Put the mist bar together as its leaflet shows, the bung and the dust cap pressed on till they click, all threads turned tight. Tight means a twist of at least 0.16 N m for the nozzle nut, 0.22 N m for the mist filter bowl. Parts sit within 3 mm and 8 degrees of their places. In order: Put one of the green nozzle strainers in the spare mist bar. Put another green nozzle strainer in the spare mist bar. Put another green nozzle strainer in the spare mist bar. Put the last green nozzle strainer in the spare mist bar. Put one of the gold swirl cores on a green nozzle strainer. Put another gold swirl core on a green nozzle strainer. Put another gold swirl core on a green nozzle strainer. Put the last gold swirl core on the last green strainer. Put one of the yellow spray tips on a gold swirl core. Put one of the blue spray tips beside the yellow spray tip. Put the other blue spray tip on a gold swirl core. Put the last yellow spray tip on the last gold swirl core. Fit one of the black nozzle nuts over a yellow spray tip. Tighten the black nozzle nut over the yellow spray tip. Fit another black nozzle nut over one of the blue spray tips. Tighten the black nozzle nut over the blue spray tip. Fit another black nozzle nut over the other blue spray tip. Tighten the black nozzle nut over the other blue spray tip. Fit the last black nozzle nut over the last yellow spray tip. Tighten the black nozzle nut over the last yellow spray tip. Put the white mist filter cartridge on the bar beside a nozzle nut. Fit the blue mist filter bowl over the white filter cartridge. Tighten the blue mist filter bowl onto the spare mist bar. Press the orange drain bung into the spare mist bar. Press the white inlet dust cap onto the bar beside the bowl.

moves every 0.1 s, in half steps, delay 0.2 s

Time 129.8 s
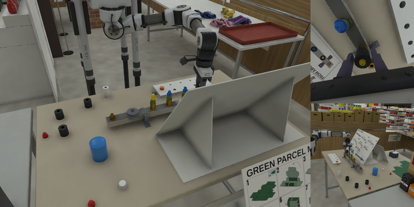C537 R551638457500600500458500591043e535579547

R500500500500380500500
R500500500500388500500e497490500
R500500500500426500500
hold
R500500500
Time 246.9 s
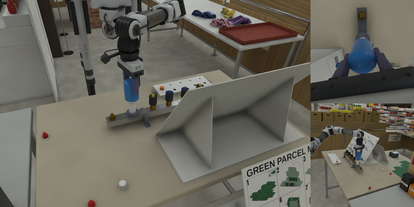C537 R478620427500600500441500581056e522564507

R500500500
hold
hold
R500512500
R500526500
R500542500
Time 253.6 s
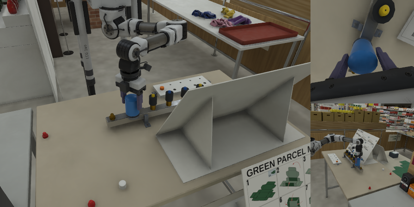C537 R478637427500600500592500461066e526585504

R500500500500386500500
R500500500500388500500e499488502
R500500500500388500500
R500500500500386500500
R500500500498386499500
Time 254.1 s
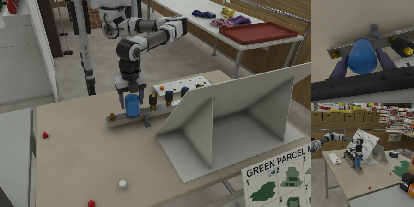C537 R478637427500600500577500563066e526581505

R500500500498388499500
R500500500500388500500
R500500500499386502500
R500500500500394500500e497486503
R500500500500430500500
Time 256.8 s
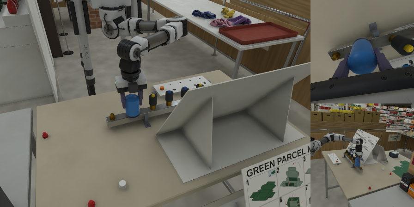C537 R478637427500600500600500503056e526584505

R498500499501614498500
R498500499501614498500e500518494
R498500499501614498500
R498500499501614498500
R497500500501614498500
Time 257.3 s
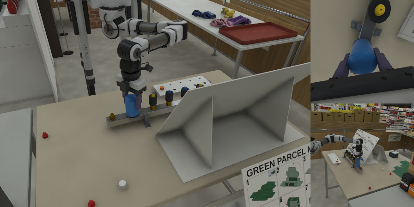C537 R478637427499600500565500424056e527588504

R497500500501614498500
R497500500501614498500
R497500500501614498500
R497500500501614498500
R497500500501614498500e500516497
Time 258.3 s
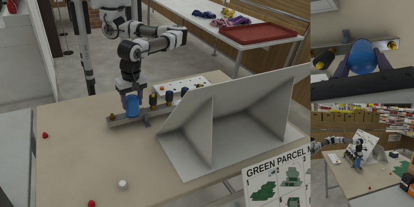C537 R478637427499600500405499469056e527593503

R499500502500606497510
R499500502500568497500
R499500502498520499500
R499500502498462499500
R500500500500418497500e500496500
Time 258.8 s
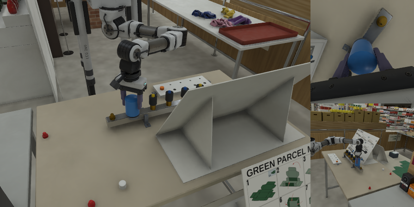C537 R478638427499600500407499536063e526593503

R500500500501394498500
R500500500500386500500
R500500500499386502500
R500500500498386499500
R500500500500388500500
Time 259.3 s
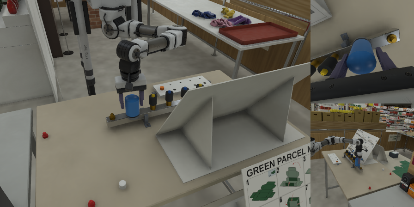C537 R478637427500600500416500446066e527592503

R500500500500388500500e500498500
R500500500499386502500
R500500500499386502500
R500500500500386500500
R500500500500388500500
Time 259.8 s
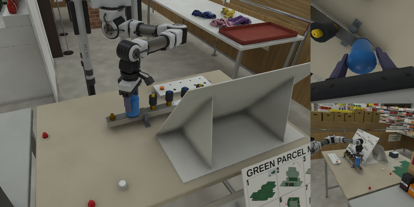C537 R478638427500600500489500401066e527590503

R500500500498388499500
R500500500498386499500
R500500500500386500500
R500500500499386502500
R500500500499388502500
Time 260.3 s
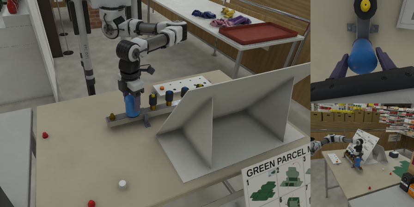C537 R478638427500600500577500436066e526587504

R502500501500388500500
R500500500500386500500e500492503
R500500500498386499500
R500500500498388499500
R500498500500388500500
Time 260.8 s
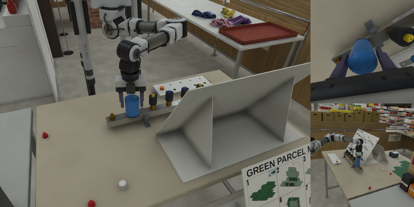C537 R478638427500600500596500528066e526584504

R500500500499386502500
R500500500499386502500
R500500500500386500500
R500500500500388500500
R500500500500388500500e497486500
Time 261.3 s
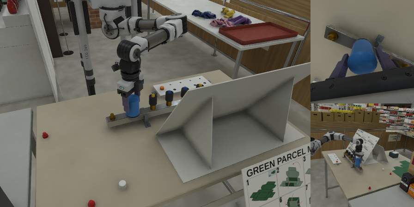C537 R478637427500600500530500595066e526579505

R500500500500394500500
R500500500500430500500
hold
R500500500500496500500
R500500500500500500481
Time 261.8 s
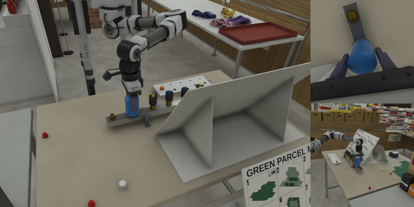C537 R478638427500600500462500592066e525576505

hold
hold
hold
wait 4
R500500500500544500500
R500500500500588500500
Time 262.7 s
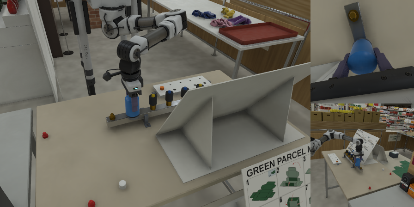C537 R478638427500600500462500592056e525576505

R500500500500612500500
R500500500500612500500
R500500500500612500500e503522497
R500500500500614500500
R500500500501614498500
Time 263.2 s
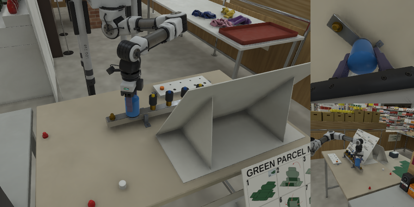C537 R478638427500600500545500589056e526580505

R500500500501614498500
R500500500501612498500
R498500499501614498500e501520496
R498500499501614498500
R498500499501614498500
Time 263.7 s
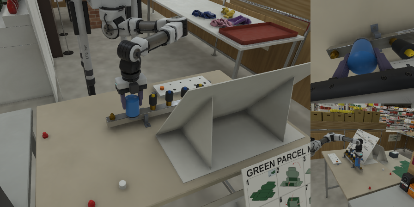C537 R478638427499600500598501522056e526584505

R498500499501614498500
R498500499501614498500
R498500499501614498500
R498500499501612498500
R498500499500612497500
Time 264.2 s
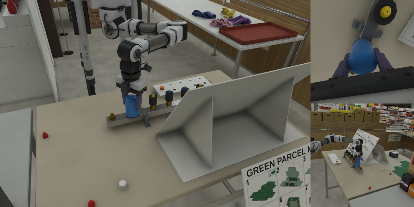C537 R478638427499600500572501430056e527588504

R497500500500614497500e500512497
R497500500501614498500
R497500500500614500500
R497500500500614500500
R497500500500614500500
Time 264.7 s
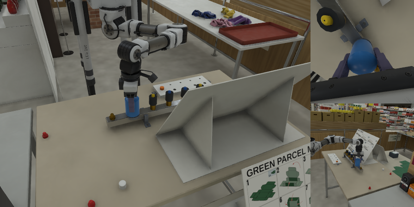C537 R478638427499600500473500404056e527591504

R497500500500614500500
R497500500500614500500
R497500500500614500500e498510496
R497500500500614500500
R497500500500614500500
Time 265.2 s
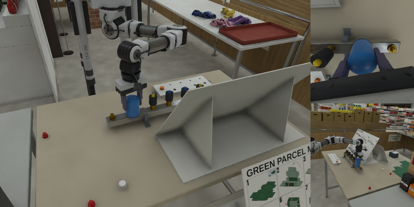C537 R478638427499600500408500460056e527592503

R499500502500606500510
R499498502500568500500
R499498502500520500500
R499498502498462499500
R499498502498418499500e500498500
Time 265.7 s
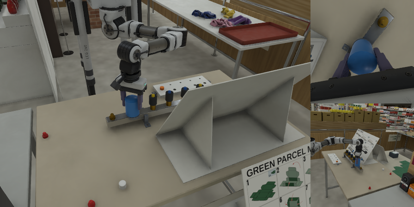C537 R478638427499600500407499537056e527594503

R500500500500392500500
R500502500500386500500
R500502500500386500500
R500500500499388502500
R500500500499388502500
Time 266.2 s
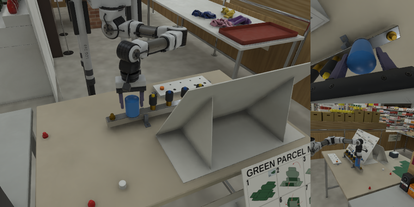C537 R478638427500600500407500463066e526592503

R500500500500386500500
R500500500500386500500
R500500500500386500500e500500500
R500500500499388502500
R500500500499388502500
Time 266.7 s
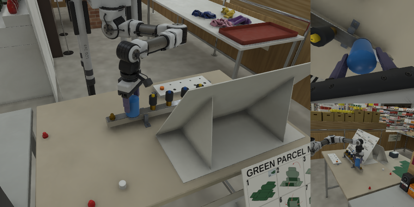C537 R478638427500600500489500401066e526590503

R500498500500386500500
R500500500500394500500
R500500500498430499500
hold
R500500500500494500500
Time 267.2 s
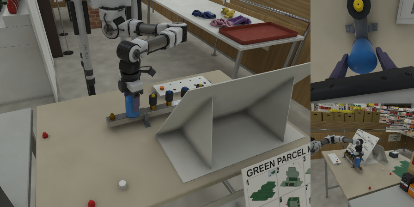C537 R478638427500600500567500425066e526588504

R500500500500500500481
hold
hold
hold
hold
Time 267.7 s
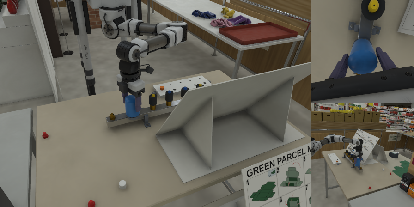C537 R478638427500600500571500429066e526588504

hold
hold
hold
R499500502502542501500
R499500502502582501500
R499500502502606501500
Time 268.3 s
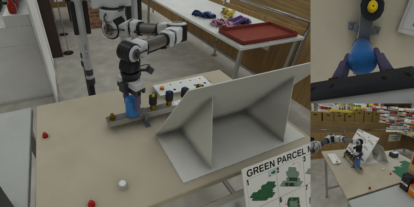C537 R478638427500600500557500418056e527588504

R499500502503608500500
R499500502503608500500
R500500500503608500500
R500500500501606498500
R500500500501606498500e500516497
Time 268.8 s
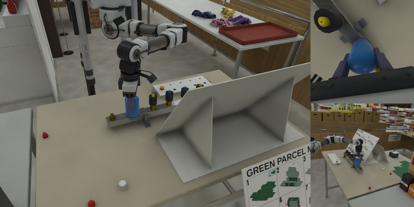C537 R478638427500600499478499402056e527590504

R500500500501608498500
R500500500501606498500
R500500500501594498500
R498500499501576498500
R498500499501546498500
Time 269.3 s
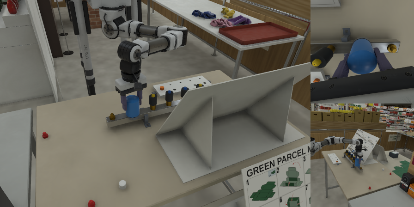C537 R478638427499600500408499462056e527593504

R498500499500520497500
hold
hold
R500500500500500500500
hold
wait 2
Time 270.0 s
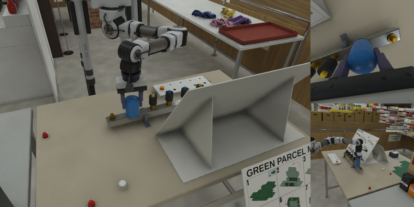C537 R478638427499600500403499474056e527593504

R498500499500500500515
hold
hold
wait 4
R502490501501502498500
R500474500
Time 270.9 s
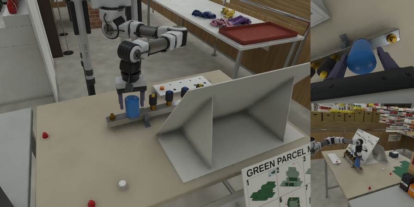C537 R478638427499600500403499474071e527593504

R500446500500500497500e496444502
R500422503500496497500e493424505
R516422527500494500500e505436528
R530444557502494501467e522460561
R546482582500494500500e535480591
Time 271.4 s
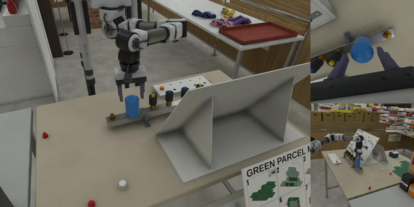C537 R479625429500600500404500473071e526581505

R550512593500496500500e538502601
R551532594502496501500e537520605
R551538594502496501500
R551540594502494501500
R551540594501494498500
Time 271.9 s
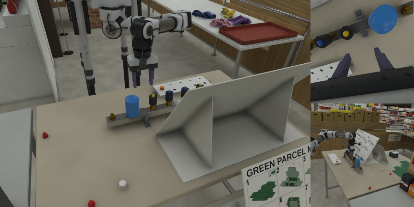C537 R492628453500600499405500469039e535582530

R551538594501494498500
R551538594
R550540593502496501500
R548544588502494501500
R538548572
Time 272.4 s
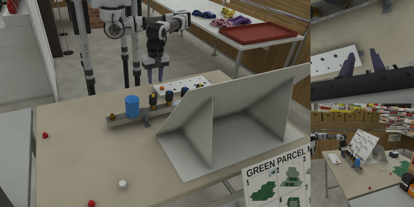C537 R504637474500600500406500465038e536590559

R528550553500496500500
R517542530
R508532515
R502518504
hold
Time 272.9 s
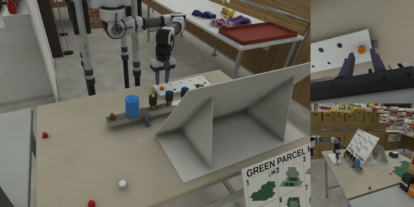C537 R510648486500600499407499462038e533597575

R500500500
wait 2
R500508500
R500516500
R500526500
R502528501
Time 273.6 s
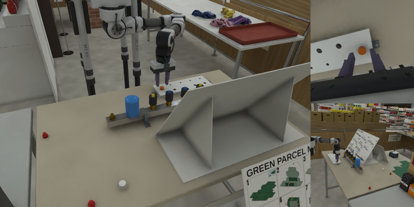C537 R510650486500600500407500462038e532598575

R502524501
R500516500
hold
hold
R500500500
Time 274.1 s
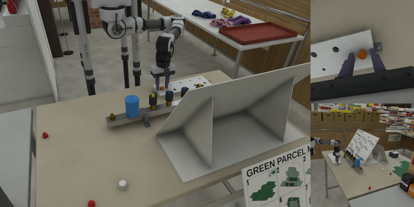C537 R511655486500600500407500462038e532600575

R500500500500500500472
hold
hold
hold
hold
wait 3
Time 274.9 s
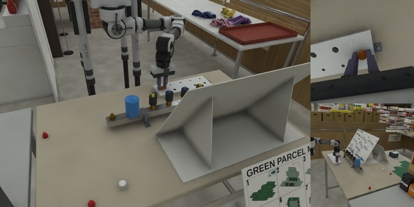C537 R511655486500600500407500462021e532600575

R500492500
R500478500
R503452500501498498500
R508422497501496498500
R528410489502492501500
R555416476500490500500
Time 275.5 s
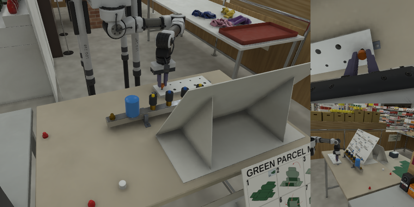C537 R512643486501600500408500461021e533595574

R581434464500488500500
R597452457500490500500
R606466453500490500500
R608472453500488500500
R608476453500488497500
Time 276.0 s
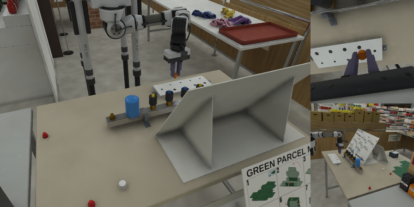C537 R531630477499600500412499453021e534587567

R608478453500488497500
R607488455500490497500
R606504453500490497500
R588530462500490497500
R555556476500490497500
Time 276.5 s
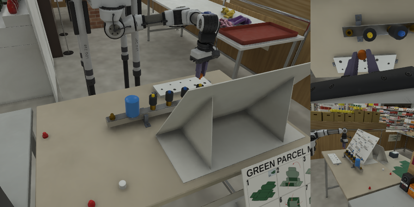C537 R560626465499600500417500444021e536584553

R525562490
R508548497500496500500
R503528500500498500500
hold
hold
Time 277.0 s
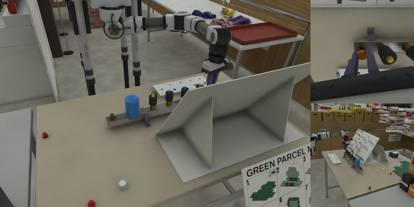C537 R565637463500600500420500440021e537589548

hold
hold
R500506500
R502510501
R502512501
R500510500
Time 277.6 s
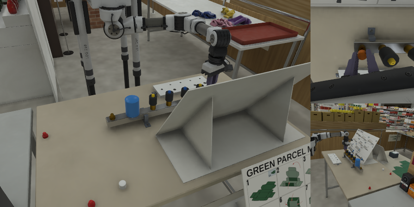C537 R565638463500600500420500440021e537590549

R500510500
R500510500
R500512500
R500514500
R500516500
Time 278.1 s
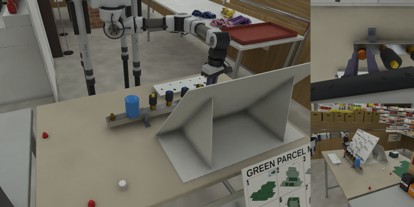C537 R565640463500600500420500440021e537591549

R500518500
R500520500
R500522500
R500526500
R500526500
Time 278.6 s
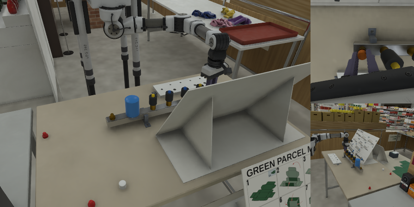C537 R565642463500600500420500440021e537592549

R500518500
R500514500
R500510500
R500506500
R500502500
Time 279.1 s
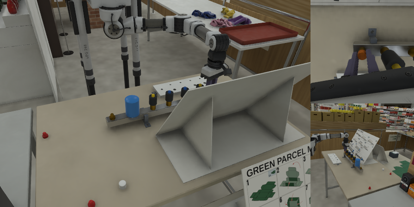C537 R565642463500600500420500440021e537592549

R500498500
hold
hold
hold
hold
hold
R500498500500500500514
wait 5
